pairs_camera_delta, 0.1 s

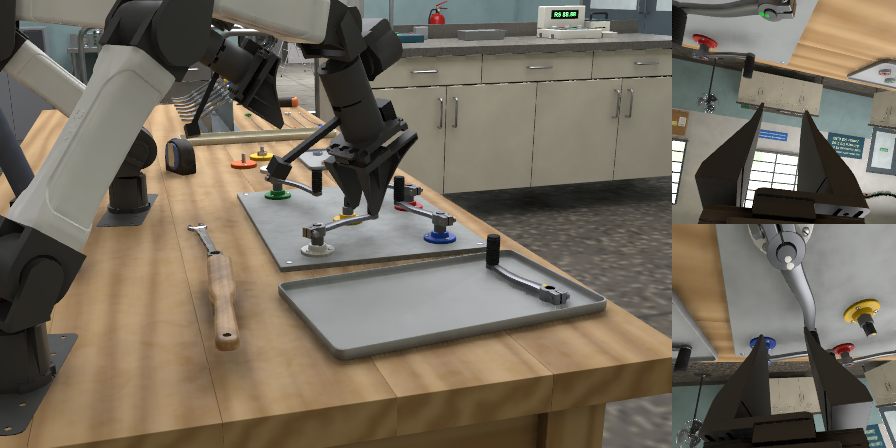R 37 -27 1073, 34 78 52, -62 -23 75, 40. L -106 -177 1341, 80 47 38, -27 -27 92, 40. Camera 349, -1 -96 -29

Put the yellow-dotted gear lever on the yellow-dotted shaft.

R: position x=+31 y=+0 z=-21 rotation rx=+1.0 ry=+7.1 rz=+0.3 | L: rotation rx=+0.0 ry=+0.0 rz=-0.1
